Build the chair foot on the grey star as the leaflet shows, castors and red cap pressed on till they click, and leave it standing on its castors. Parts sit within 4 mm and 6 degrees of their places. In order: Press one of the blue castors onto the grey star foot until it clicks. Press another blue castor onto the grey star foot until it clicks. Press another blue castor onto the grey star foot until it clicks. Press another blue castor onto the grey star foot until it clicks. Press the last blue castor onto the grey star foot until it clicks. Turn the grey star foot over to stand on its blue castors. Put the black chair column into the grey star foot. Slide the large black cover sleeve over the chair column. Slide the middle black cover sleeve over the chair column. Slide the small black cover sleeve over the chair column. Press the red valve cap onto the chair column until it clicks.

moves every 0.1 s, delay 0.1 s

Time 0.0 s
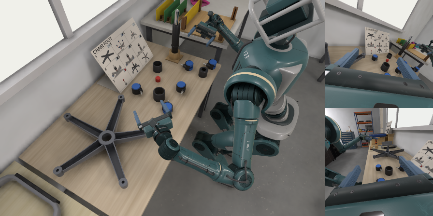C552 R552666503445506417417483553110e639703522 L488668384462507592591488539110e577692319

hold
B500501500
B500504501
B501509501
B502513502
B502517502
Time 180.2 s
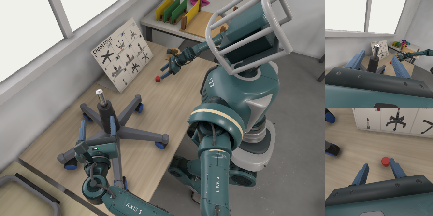C552 R501720491429570500501500600060e609660513 L452634343481504598598500519077e532633260

R503504506
hold
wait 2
R497503500
R494508501
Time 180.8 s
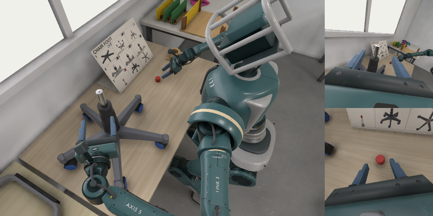C552 R502722494430571502502500600060e611659512 L452634343481504598598500519077e532633260

R491514503e490507500
R488518504e486508500
R486520503
R487520501
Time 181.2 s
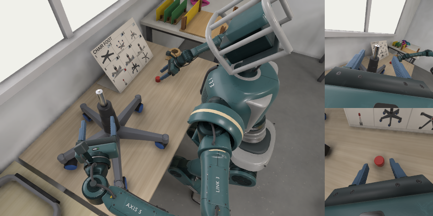C552 R499727495429571502502500600060e607662512 L452634343481504598598500519077e532633260

R490517501
R493513501
R496507500
hold
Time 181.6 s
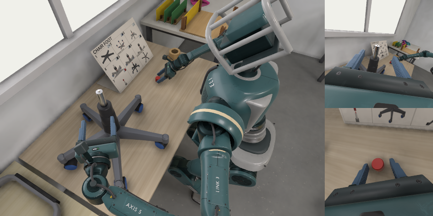C552 R494734495430571502502500600060e602667511 L452634343481504598598500519077e532633260

hold
hold
R500500500500500500460
R500500500500500500460
R500500500500500500460
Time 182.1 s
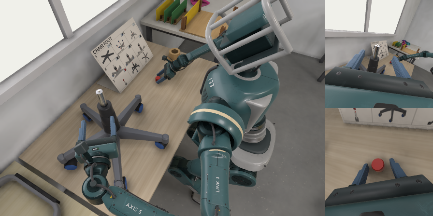C552 R494735495430571502502500600057e601668511 L452634343481504598598500519077e532633260

R500500500500500500460
R500500500500500500461
hold
hold
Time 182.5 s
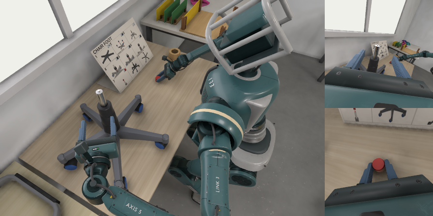C552 R494735495430571502502500600033e601668511 L452634343481504598598500519077e532633260

hold
R500497500
R500492500
R500483500
R500473500
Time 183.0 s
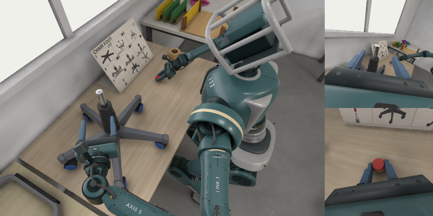C552 R494733495430571502502500600033e602667511 L452634343481504598598500519077e532633260

R500469501
R499471500
R500480500
R500490500
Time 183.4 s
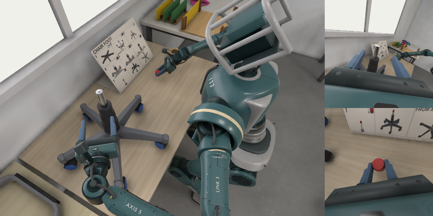C552 R494721495430571502502500600033e603662513 L452634343481504598598500519077e532633260

hold
hold
R498495496
R495487490500499500500
R491476481500497500500
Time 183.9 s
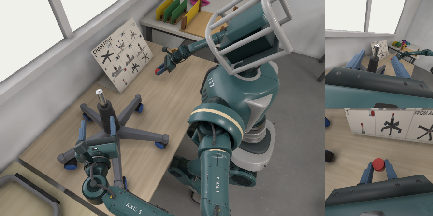C552 R494719495430571502502500600033e604661513 L452634343481504598598500519077e532633260

R489467474500496499500e485493503
R486460469500496499500e479492503
R484457466500496500500
R483457464500495500500
